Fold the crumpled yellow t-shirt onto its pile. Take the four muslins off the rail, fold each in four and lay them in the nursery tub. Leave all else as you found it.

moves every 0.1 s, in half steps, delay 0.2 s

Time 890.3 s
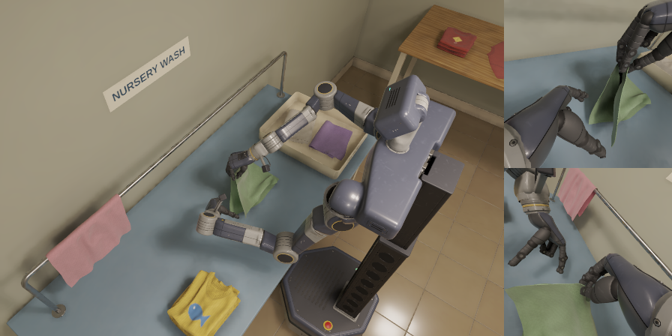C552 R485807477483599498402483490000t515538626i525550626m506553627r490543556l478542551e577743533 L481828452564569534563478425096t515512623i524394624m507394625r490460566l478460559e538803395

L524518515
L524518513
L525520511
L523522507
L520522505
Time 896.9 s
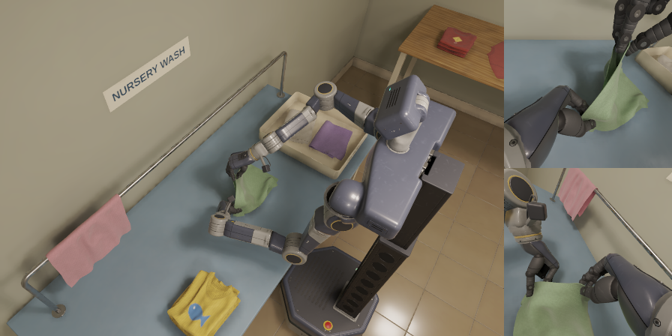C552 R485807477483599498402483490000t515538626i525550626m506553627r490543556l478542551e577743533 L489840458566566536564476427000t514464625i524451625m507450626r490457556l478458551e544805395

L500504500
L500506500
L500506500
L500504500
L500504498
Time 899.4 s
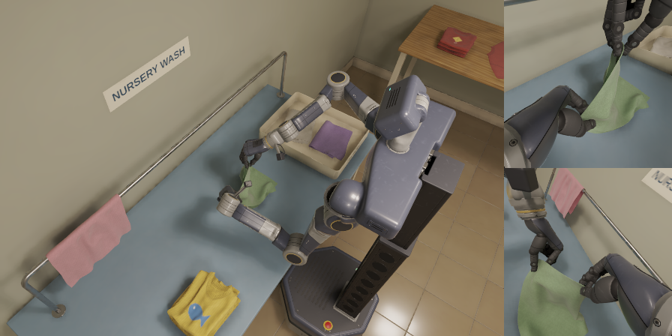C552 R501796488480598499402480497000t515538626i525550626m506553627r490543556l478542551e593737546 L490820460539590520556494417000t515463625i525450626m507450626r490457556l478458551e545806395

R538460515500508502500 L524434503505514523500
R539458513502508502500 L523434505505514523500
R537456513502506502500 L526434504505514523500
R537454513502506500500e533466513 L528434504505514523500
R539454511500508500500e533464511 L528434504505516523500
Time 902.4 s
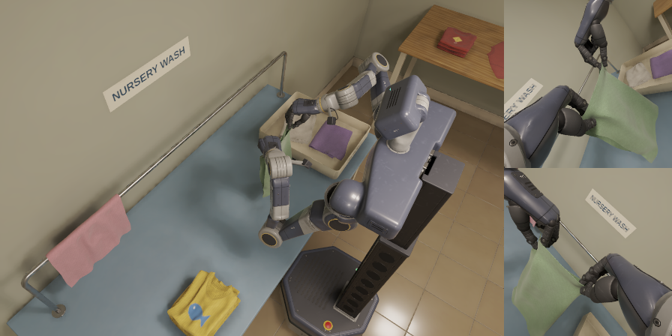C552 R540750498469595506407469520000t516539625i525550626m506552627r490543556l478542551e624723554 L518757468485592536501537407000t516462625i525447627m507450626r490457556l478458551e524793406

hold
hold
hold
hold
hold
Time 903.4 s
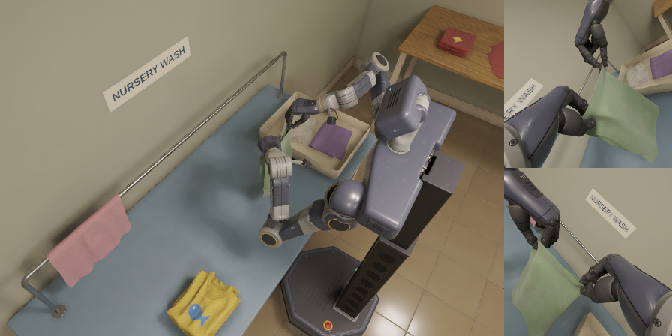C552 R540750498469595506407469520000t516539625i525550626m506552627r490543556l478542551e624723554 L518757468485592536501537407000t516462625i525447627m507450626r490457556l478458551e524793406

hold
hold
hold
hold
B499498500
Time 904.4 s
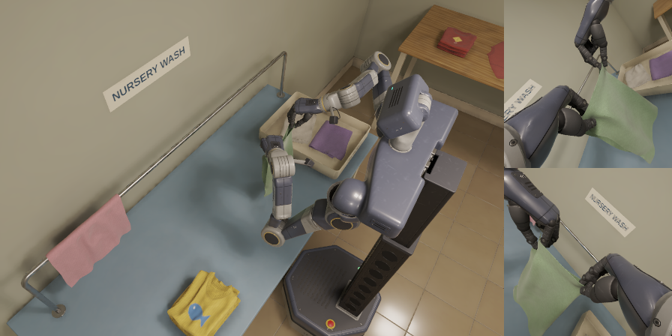C552 R546750501470595506407469520000t516539625i525550626m506552627r490543556l478542551e631723558 L524758470485592536501537407000t516462625i525447627m507450626r490457556l478458551e530793409

B476456500
B474451500
B472447500
B470444499
B468442499
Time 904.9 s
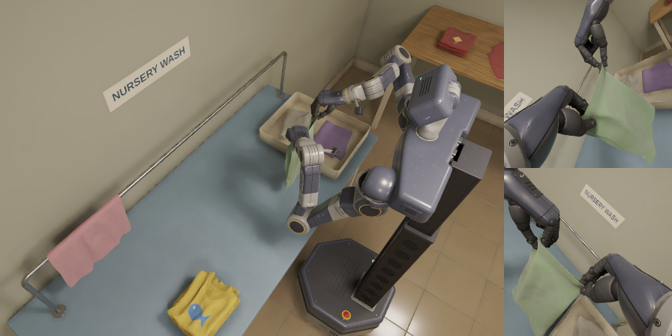C552 R572750514470595506407469520000t516539625i525550626m506552627r490543556l478542551e656723571 L550757484485592536501537407000t516462625i525447627m507450626r490457556l478458551e556793422

L503498496 B468441500
B468441500
B468441500
B469443500
B471447500
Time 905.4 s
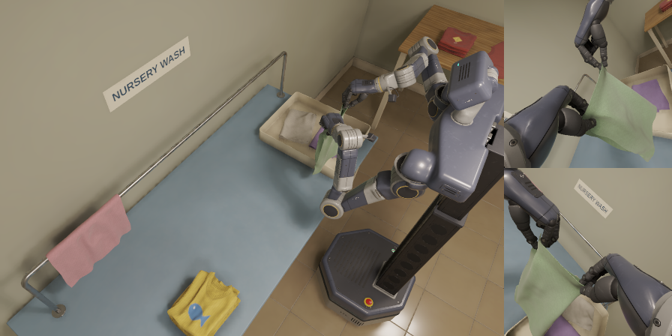C552 R605749532469595506407469520000t516539625i525550626m506552627r490543556l478542551e689723588 L584757502485592536501537407000t516462625i525447627m507450626r490457556l478458551e589793440

B474451500
B477456500
B479462500
B482468500
B487475500
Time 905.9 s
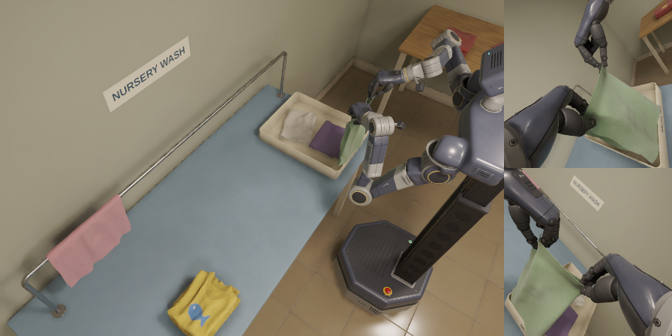C552 R632750546469595506407469520000t516539625i525550626m506552627r490543556l478542551e716723601 L610757516485592536501537407000t516462625i525447627m507450626r490457556l478458551e615793453

B491483500
B495491500
hold
hold
hold
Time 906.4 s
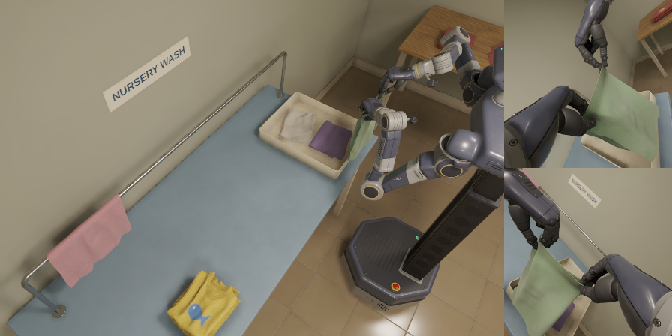C552 R640750550469595506407469520000t516539625i525550626m506552627r490543556l478542551e724723606 L619757520485592536501537407000t516462625i525447627m507450626r490457556l478458551e624793457

hold
hold
hold
hold
hold
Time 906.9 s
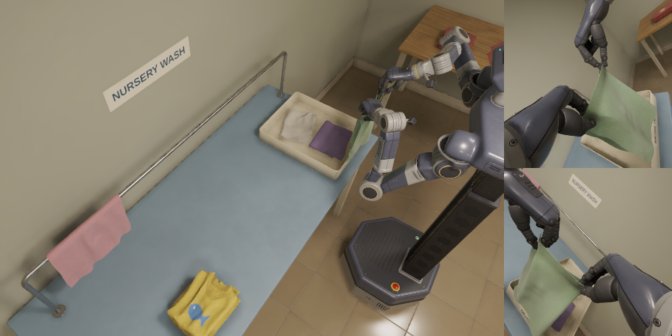C552 R640749550469595506407469520000t516539625i525550626m506552627r490543556l478542551e724723606 L618757519485592536501537407000t516462625i525447627m507450626r490457556l478458551e623793457

hold
R502498498500500500500 L502498498
R502498498 L502498498
hold
hold
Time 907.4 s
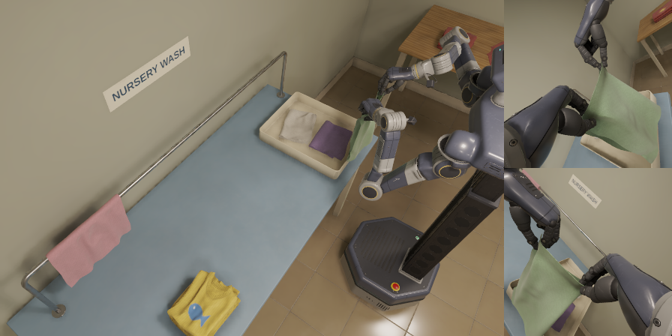C552 R640749549469595506407469520000t516539625i525550626m506552627r490543556l478542551e724723606 L618757520485592536501537407000t516462625i525448626m507450626r490457556l478458551e623793458

hold
hold
hold
hold
hold
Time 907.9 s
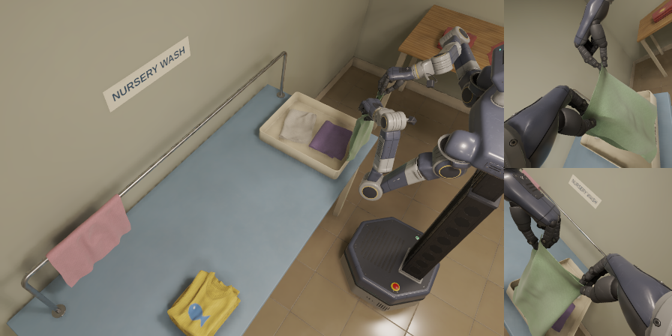C552 R640749549469595506407469520000t516539625i525550626m506552627r490543556l478542551e724723606 L618757520485592536501537407000t516462625i525448626m507450626r490457556l478458551e623793458

hold
hold
hold
hold
hold
hold
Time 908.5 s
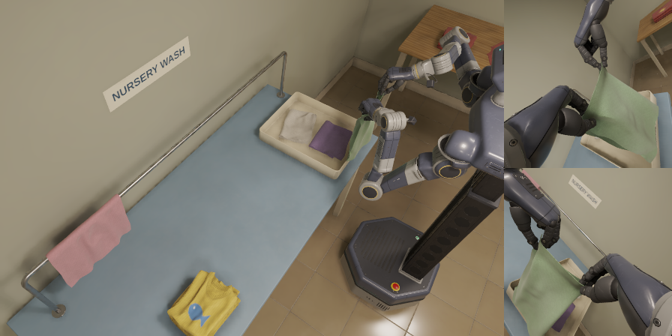C552 R640749549469595506407469520000t516539625i525550626m506552627r490543556l478542551e724723606 L618757520485592536501537407000t516462625i525448626m507450626r490457556l478458551e623793458

hold
hold
R504502501 L505502495
R516512502501500496500 L519512493502502500500
R527522506499500494500 L533522493
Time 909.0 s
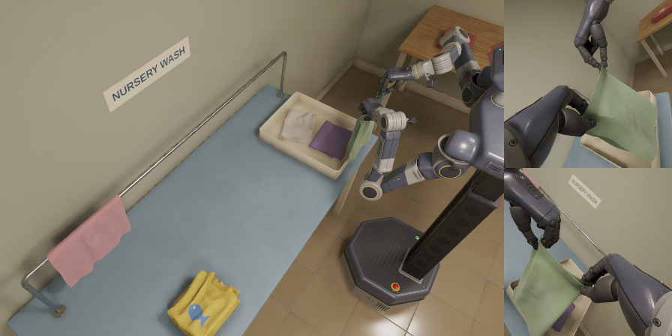C552 R640750549469595506407469520000t516539625i525550626m506552627r490543556l478542551e724724606 L619757520485592536501537407000t516462625i525447626m507450626r490457556l478458551e624793458

R529528510499502492500 L535528497502502500500
R524532513499502492500 L526532502
R516538514501500494500 L516538504
R512542516501500496500e528526500 L509544507498500502500
R510544516e527526498 L509546507496498501500
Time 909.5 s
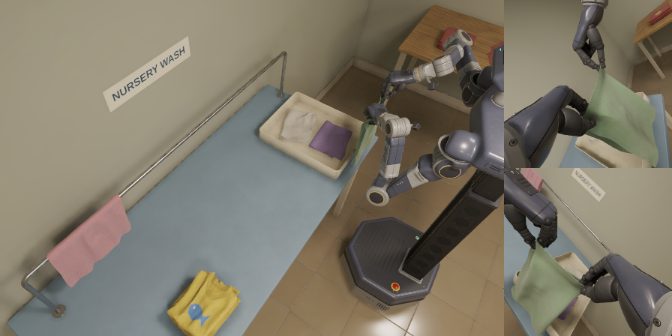C552 R646758552475597505405474520000t516539625i525550626m506552627r490543556l478542551e730729607 L626766521485591538500538408000t517462625i525447627m507450626r490457556l478458551e635801454

R508542513500502498500e524528501 L507542507
R502532512 L499534508498498500500
R492524515 L488526511498498500500
R477520523 L475518517498498500500
R466516530 L462516523498498500500
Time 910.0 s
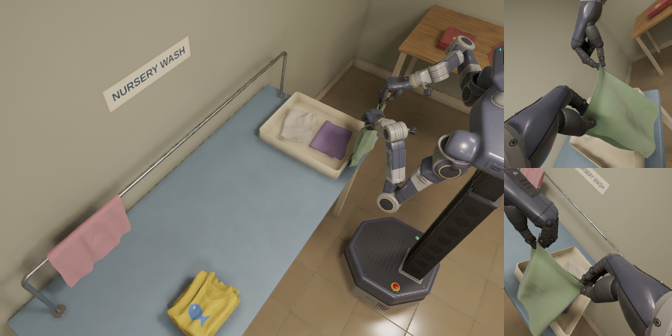C552 R646768555476597505405475520000t516539625i525550626m506552627r490543556l478542551e735736607 L626776524485593535502535407000t517462625i525447627m507450626r490457556l478458551e645806451

R461516531 L460514525498498500500
R464516529 L463514521498498500500
R466518526500500498500e488504500 L465516517498498500500
R468518524 L468516516498498500500
R468520524 L468516516498498500500
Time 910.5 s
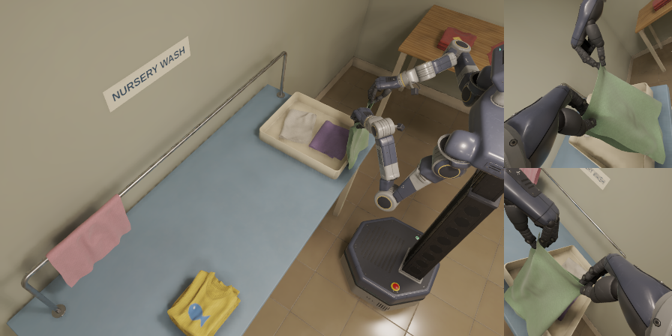C552 R636773563477597504405476520000t516539625i525550626m506552627r490543556l478542551e733739607 L616781532485594532504533406000t517462625i525447627m507450626r490457556l478458551e642805453

R468520524502502498500 L467516518498496500500
R468522526 L467518518498496500500
R468522524500502498500 L468518516498498500500
R468522524 L468518516498498500500
R468522524e480506497 L470518516498496502500
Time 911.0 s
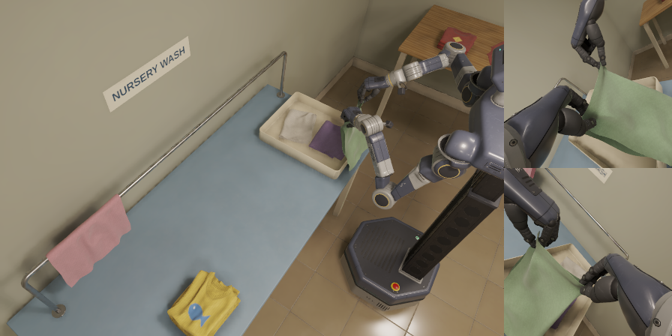C552 R627779569478598505405478521000t516539625i525550626m506552627r490543556l478542551e728742606 L608786537486595529506530405000t517462625i525447627m507450626r490457556l478458551e639803454

R470524524500502498500e478504497 L470520516498496502500
R470524524e478508497 L470520514498498500500
R468522524e480512497 L470520514498498500500
R468522524502502498500e476510497 L470520516498496500500
R468524524e476508497 L470518516
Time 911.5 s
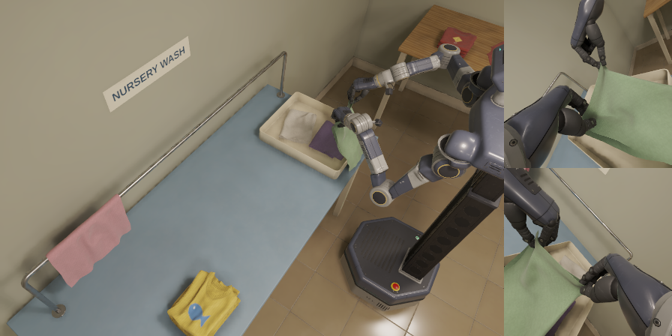C552 R618785575479598504405479522000t516539625i525550626m506552627r490543556l478542551e723745606 L600792543485595526509528404000t517462625i525447627m507450626r490457556l478458551e637802456

R470524524 L470518514500498500500
R470522524 L470518512498498500500
R470522524500502498500 L472518514
R470524524 L472518514500498500500
R472522524 L472516512
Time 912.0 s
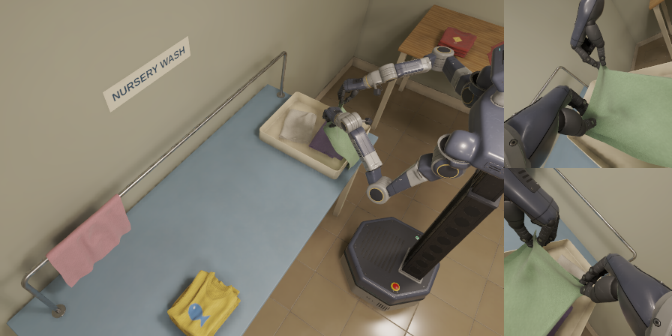C552 R610791581481598504404480522000t516539625i525550626m506551626r490543556l478542551e717747605 L592798548486596524511526404000t517462625i525447627m507450626r490457556l478458551e634800459

R482514516 L481508505
L492500497500500500500
L499498494
hold
hold
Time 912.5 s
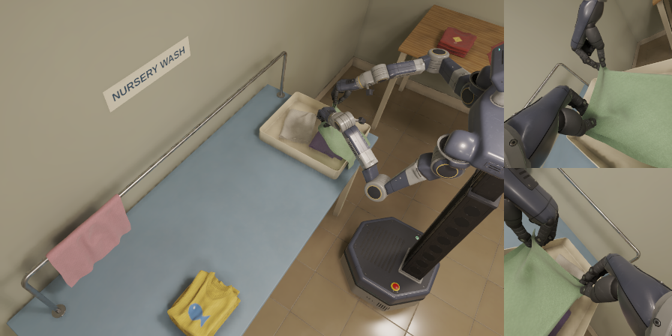C552 R605794583481598504404481522000t516539625i525550626m506551626r490543556l478542551e714749604 L588800551486596524512526404000t517462625i525447627m507450626r490457556l478458551e633799460

hold
hold
hold
R490510513e488496498 L490506503
R479518521 L481514509498498500500
R474520527 L474514515
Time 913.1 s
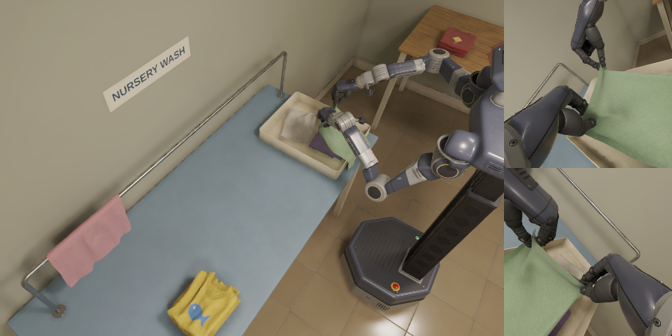C552 R605794584481598504405480522000t516539625i525550626m506551626r490543556l478542551e714748604 L588800551486596524512526404000t517462625i525447627m507450626r490457556l478458551e632799460

R474520529 L474512515
R474516527 L474510515500498500500
R474512527 L474508515
R474510527 L474506515
R474510529 L473506517
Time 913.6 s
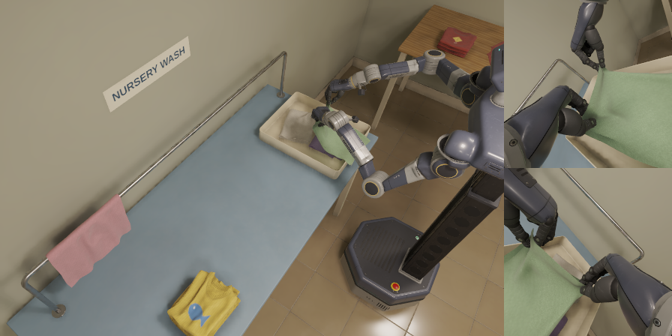C552 R597799590481598504404481522000t516539625i525550626m506551626r490543556l478542551e708750602 L581804556486596523514524404000t517462625i525447627m507450626r490457556l478458551e629795464

R472508530e471496490 L471504518
R472506530e469494490 L469502518
R472506530e469494490 L469500518
R474504529e469502488 L472500516
R485500520 L481498507
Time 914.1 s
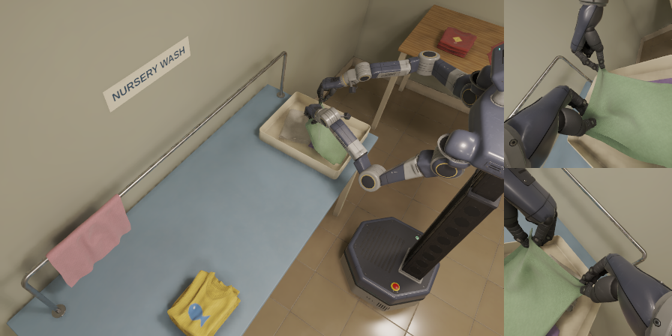C552 R589802596481598504404481522000t516539625i525550626m506551626r490543556l478542551e701749600 L574806563486596522514524404000t517462625i525447627m507450626r490457556l478458551e624790468

hold
hold
hold
R503500505502500498500
hold
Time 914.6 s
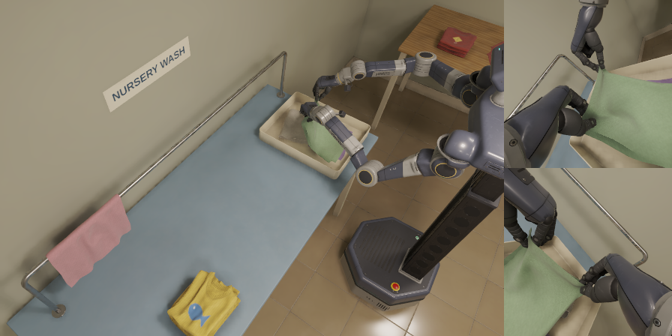C552 R586802599481598504405481522000t516539625i525550626m506551626r490543556l478542551e699750599 L571806565486596523514525404000t517462625i525447627m507450626r490457556l478458551e623788470

hold
hold
hold
R499494508 L497490495
R494486511 L494482499
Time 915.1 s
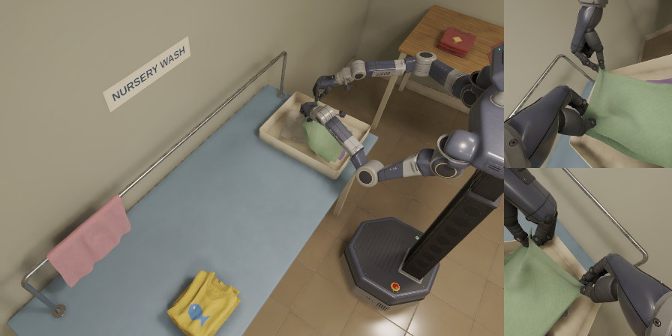C552 R586802599481598504404481522000t516539625i525550626m506551626r490543556l478542551e699750599 L571806565486596523514525404000t517462625i525447627m507450626r490457556l478458551e623788470

R492484513 L492480501
R492484513 L490480501
R492484513 L492478501
R492484513 L494480499
R497490510 L494488497
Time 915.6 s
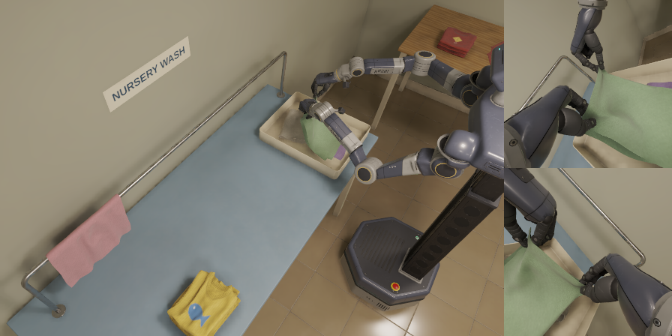C552 R583798601481598504404481522000t516539625i525550626m506551626r490543556l478542551e696748598 L569802567486596523514525404000t517462625i525447627m507450626r490457556l478458551e621785472

hold
L499496494
hold
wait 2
B503500500
B511500500
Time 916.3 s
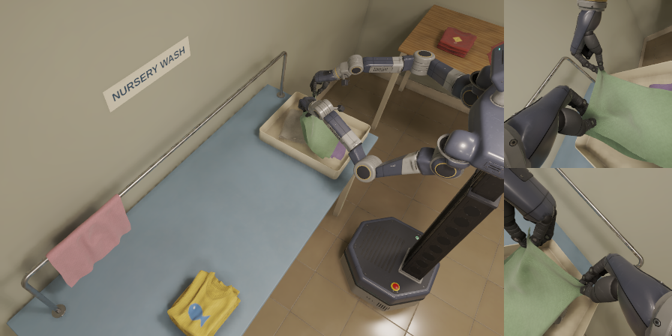C552 R582796601481598504404481522000t516539625i525550626m506551626r490543556l478542551e695747598 L568800567486596523514525404000t517462625i525447627m507450626r490457556l478458551e620784472

B522500500
L494502497498500500500 B531500500
L492504499 B538500501
B543500501
B544500501
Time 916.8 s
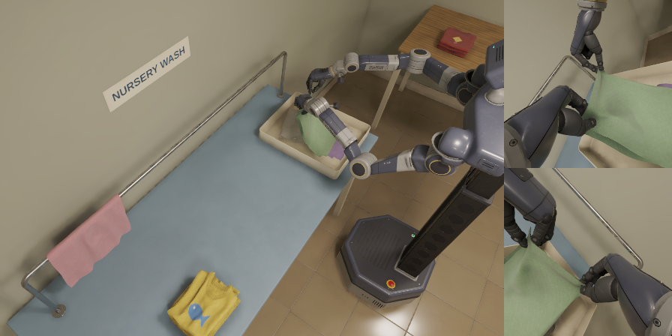C552 R573796607481598504404481522000t516539625i525550626m506551626r490543556l478542551e684748605 L560800573486596522514524404000t517462625i525447627m507450626r490457556l478458551e609784480

R508496503 B542500500
B538500500
R508496503 B531500501
B522500501
B512500500
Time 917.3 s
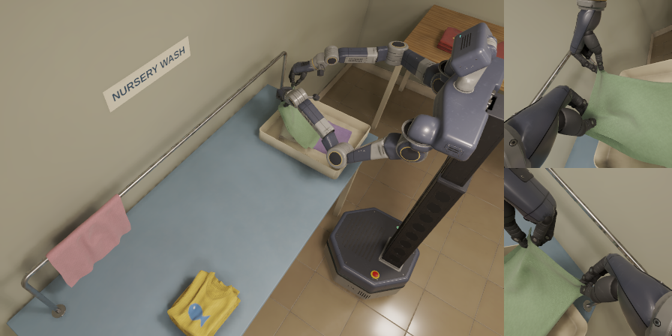C552 R554796620482598504404481521000t516539625i525550626m506551626r490543556l478542551e666747617 L540800586486597522514524404000t517462625i525447627m507450626r490457556l478458551e591784492

hold
hold
hold
hold
hold
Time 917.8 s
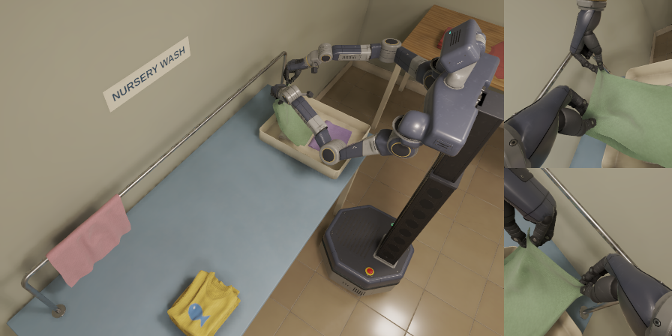C552 R551796622481598504404481521000t516539625i525550626m506551626r490543556l478542551e664747619 L537800588486596522514524404000t517462625i525447627m507450626r490457556l478458551e589784493

hold
hold
hold
hold
hold
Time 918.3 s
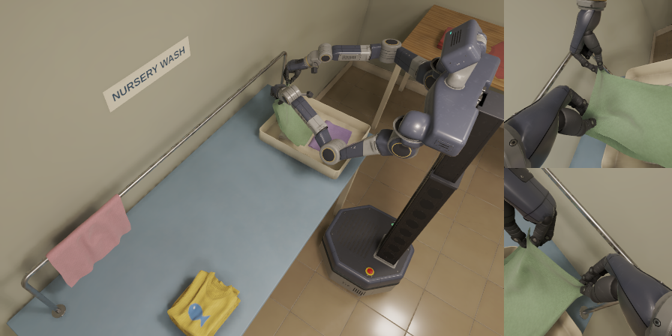C552 R550796622482598504404481521000t516539625i525550626m506551626r490543556l478542551e664747619 L536800588486597522514524404000t517462625i525447627m507450626r490457556l478458551e589784494

R500500500500500500500 L500500500
R489506509 L489506505
R479512517502500502500 L479512509502500500500
R477516521 L477516509504500501500
R479520521502500502500 L479518507504502501500
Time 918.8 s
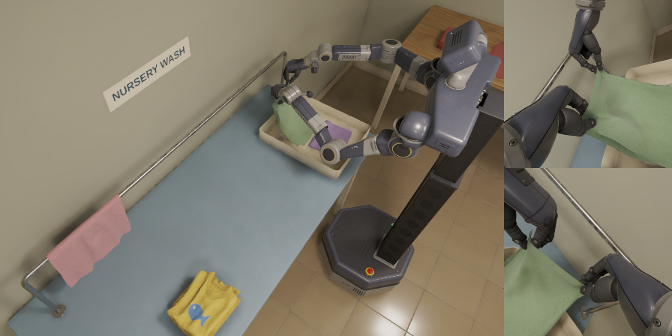C552 R548797623481598503404481521000t516539625i525550626m506551626r490543556l478542551e661749617 L535801590486597522514524404000t517462625i525447626m507450626r490457556l478458551e588782495

R483522518503498505500 L479520505
R488526516503498506500 L481524503504500503500
R490530517503498506500 L486528502506500503500
R494532515503496506500 L488528502506500501500
R498520512 L490518499
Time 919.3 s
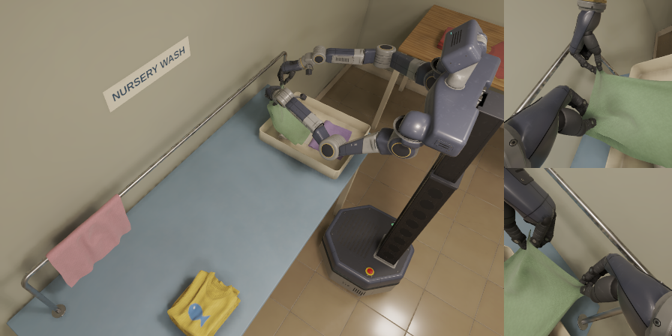C552 R542803627477597504405477519000t516539625i525550626m506551626r490543556l478542551e657754613 L530808593485596525514527405000t517462625i525447627m507450626r490457556l478458551e587781497

hold
L499498492
hold
hold
R508502503 L501500492
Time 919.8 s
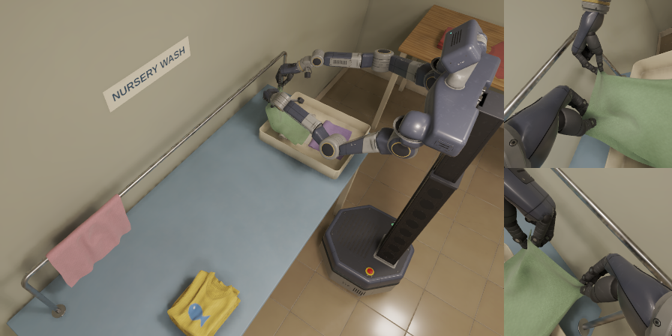C552 R541806628475597504405474517000t516539625i525550626m506551626r490543556l478542551e656756612 L528811594485595527514529405000t517462625i525447627m507450626r490457556l478458551e588780498

R521508495501498504500 L512504484504502501500
R538514485503494506500e543516522 L524508475506502503500
R547518478503492508500e551518523 L530510472506502503500
R548518476503492508500 L532510472506502503500
R546520476501492506500 L530514474508502503500
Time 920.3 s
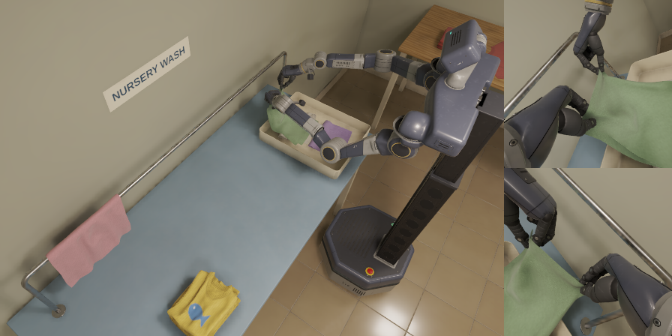C552 R546809626471596504405471513000t516540625i525550626m506551626r490543556l478542551e665759616 L531813592484594530513532406000t517462625i525447627m507450626r490457556l478458551e591787493

R546522474501492506500 L528518474508502501500
R544524474501492508500 L528518474506504501500
R544522474499492508500 L528518474506504501500
R544522474499492506500e544522502 L528520474508502501500
R544524474501492506500e540518502 L530522476508502503500
